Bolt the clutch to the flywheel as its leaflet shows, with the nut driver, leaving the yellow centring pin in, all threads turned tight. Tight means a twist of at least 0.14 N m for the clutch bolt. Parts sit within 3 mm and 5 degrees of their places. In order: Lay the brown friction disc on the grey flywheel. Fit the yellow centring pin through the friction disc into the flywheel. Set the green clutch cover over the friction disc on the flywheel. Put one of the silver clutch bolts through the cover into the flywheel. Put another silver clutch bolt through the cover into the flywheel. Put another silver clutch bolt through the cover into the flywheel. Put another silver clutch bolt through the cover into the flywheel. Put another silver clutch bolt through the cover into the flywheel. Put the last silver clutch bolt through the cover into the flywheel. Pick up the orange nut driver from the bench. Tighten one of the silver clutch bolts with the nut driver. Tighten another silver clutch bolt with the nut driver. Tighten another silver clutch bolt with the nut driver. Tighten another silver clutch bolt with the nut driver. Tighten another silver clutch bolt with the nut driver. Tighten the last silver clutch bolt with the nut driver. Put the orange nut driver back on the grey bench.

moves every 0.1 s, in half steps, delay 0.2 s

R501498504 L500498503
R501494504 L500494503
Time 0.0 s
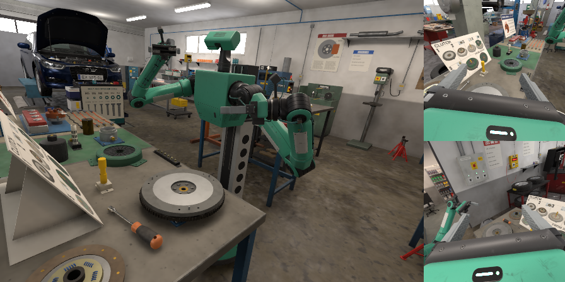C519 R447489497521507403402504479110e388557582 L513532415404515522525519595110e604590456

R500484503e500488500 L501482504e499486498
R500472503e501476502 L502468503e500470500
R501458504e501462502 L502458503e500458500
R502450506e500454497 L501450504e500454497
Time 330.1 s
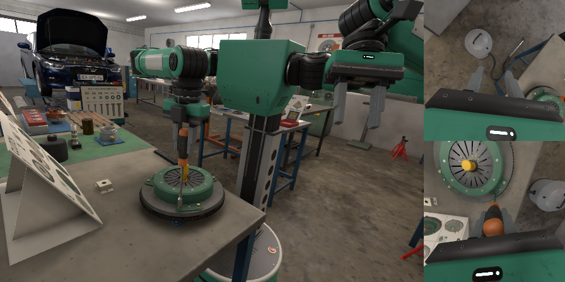C519 R486557379500600501590500456029e439503459 L565519339487587453404500526045e659501378

hold
R503496501500546500500
R504496498500590500500
R505498497500606500500e512512492
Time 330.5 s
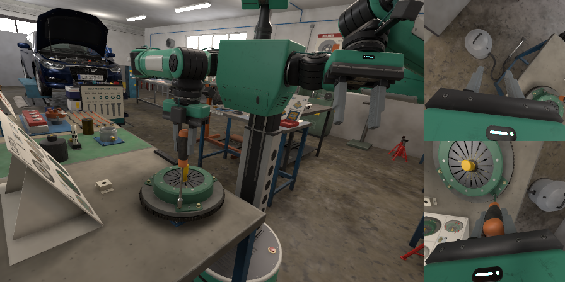C519 R486557379500600501577500436029e439503458 L565519339487587453404500526045e659501378

R505498497499608498500
R504498498497610499500
R503498497497608499500
R501498497497608499500
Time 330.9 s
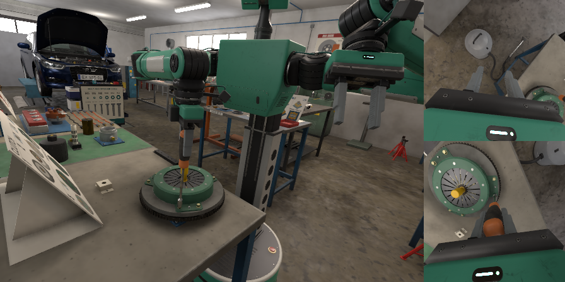C519 R487557378500600501516501401029e440505458 L565519339487587453404500526045e659501378

R500498496497608499500
R498498496497606499500e507516497
R497498497497606499500
R495498498497608499500
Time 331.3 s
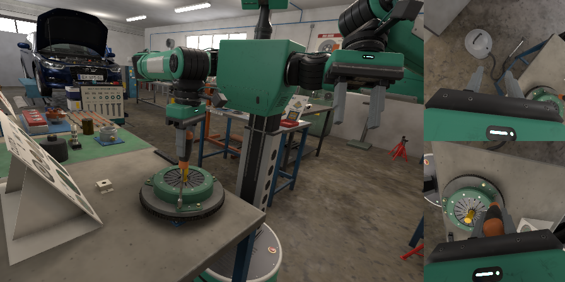C519 R486558376500600501440500420029e441507457 L565519339487587453404500527045e659501378

R495498498497610499500
R496498500497610499500
R494498501497608499500
R495498503497606499500
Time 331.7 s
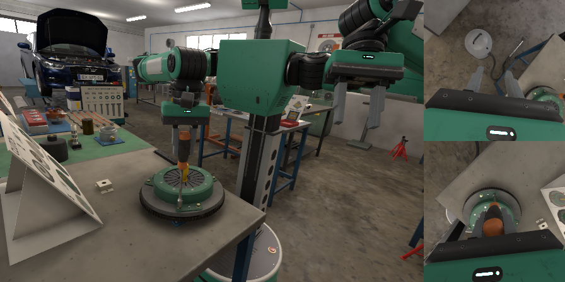C519 R485558375500600501400500490029e442509457 L565519339487587453404500526045e659501378

R493498503496608502500e503518501
R494498505496610502500
R494498507498608501500
R494498507498608501500
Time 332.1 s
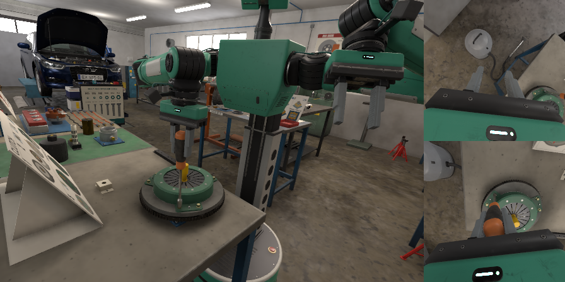C519 R484558376500600500424500565029e442512457 L565520339487587453404500526045e659501378

R497498508498608501500
R498498510498608501500
R498498510498608501500
R500498509498608501500e507524501
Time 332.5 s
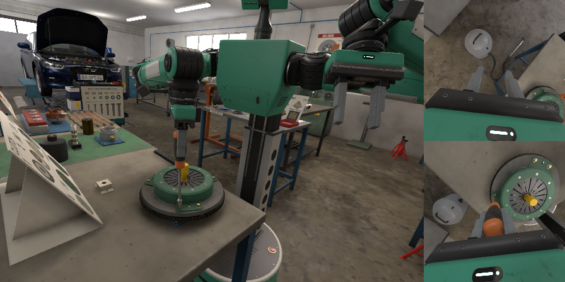C519 R483558377500600500496500600029e442515458 L565519339487587453404500526045e659501378

R502496508498602501500e511526499
R501492506498562501500e506512499
R500490504500522500500
R499486503
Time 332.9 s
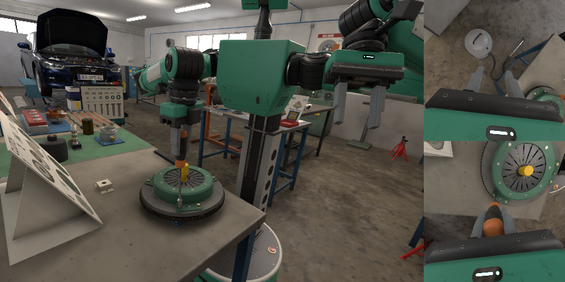C519 R483557378500600501559500581029e442519459 L565519339487587453404500526045e659501378

R499486503498492501500
R501490502500456500500
R499496498500418500500
R498498496500400500500
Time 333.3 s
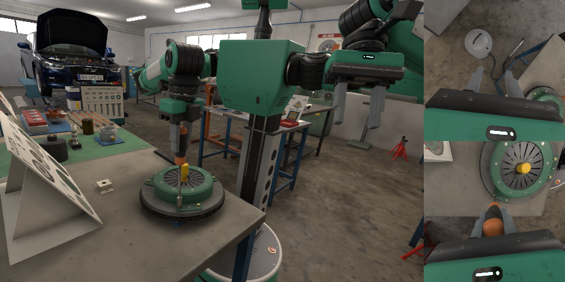C519 R483555378499600501541500591029e442518458 L565519339487587453404500526045e659501378

R498498496500396500500
R501496497500396500500
R504496498500396500500
R504498498500396500500
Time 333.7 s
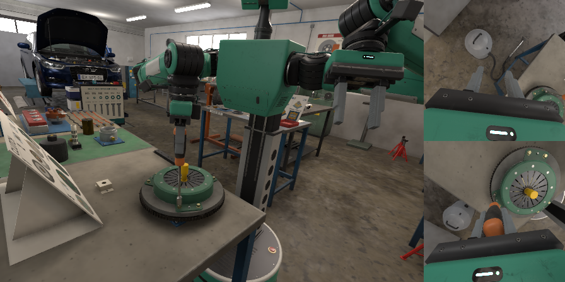C519 R483555376499600500474500597029e441513458 L565520339487587453404500526045e659501378

R504496498500396500500
R504496500500396500500
R507498501500398500500
R507498501500396500500
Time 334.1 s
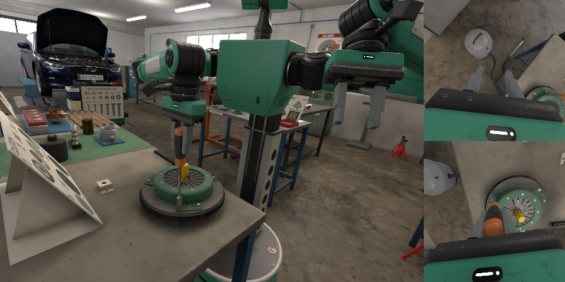C519 R484555375499600500414500550029e441510457 L565519339487587453404500526045e659501378

R506496504500396500500e505496496
R505496506502396499500
R505498506502396499500
R505496506500396500500
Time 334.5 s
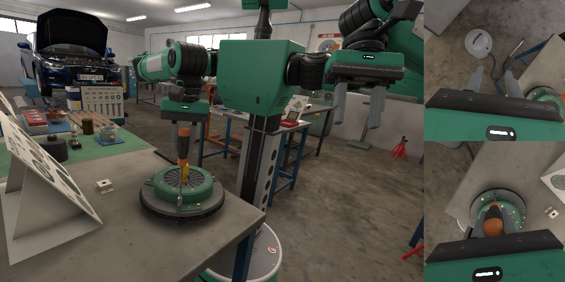C519 R486555376500600500403500475029e442508457 L565519339487587453404500526045e659501378

R503498507500396500500
R502498510502396499500
R502496510502396499500
R502496510500396500500
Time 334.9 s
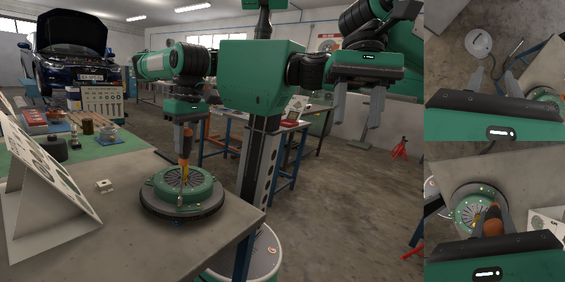C519 R487555376500600500449500414029e441506457 L565519339487587453404500526045e659501378

R501496511500396500500
R498498510502396499500
R497498508502396499500
R497498508500396500500
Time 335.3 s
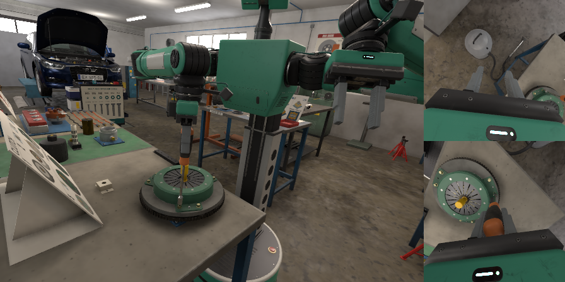C519 R487555378500600501535501406029e440504458 L565519339487587453404500526045e659501378

R495496509500398500500e500504500
R494496507500396500500e500502500
R494498505500400500500
R494498505500418500500
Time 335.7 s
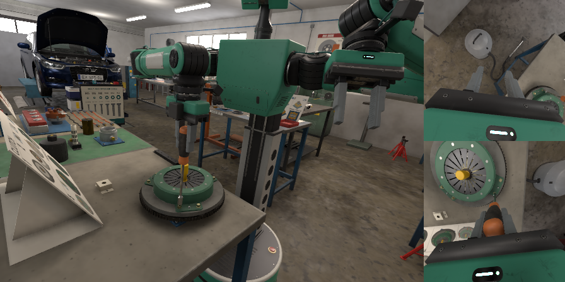C519 R486555379500600500591500458029e439503458 L565519339487587453404500526045e659501378

R495498504500442500500
R499500503501468502500
R499502503
R500506504500498500500
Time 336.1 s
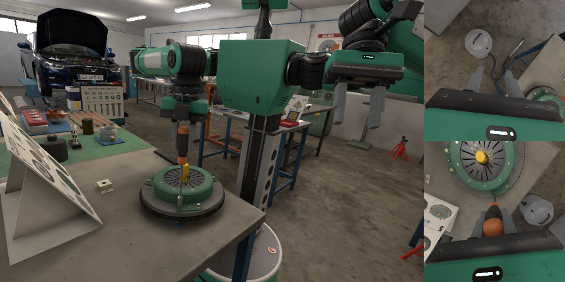C519 R485556379500600501600500493029e438502459 L565519339487587453404500526045e659501378

R500510504
hold
R499500503
hold
